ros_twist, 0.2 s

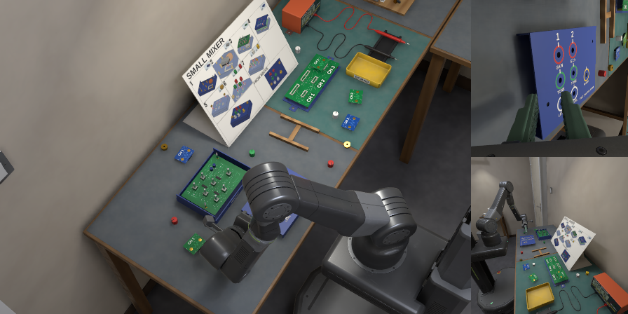R 384 123 59, -1 -79 -61, -1 -61 79, 25. Base. Camera -75 752 1652, 34 -41 -85, -83 -56 -6

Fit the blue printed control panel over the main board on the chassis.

twist: {linear: {x: -0.004, y: -0.011, z: -0.024}, angular: {x: 0.00, y: 0.00, z: 0.00}}
gripper: {position: 0.025}
cmd_vel: {linear: {x: 0.000, y: 0.000}, angular: {z: 0.00}}
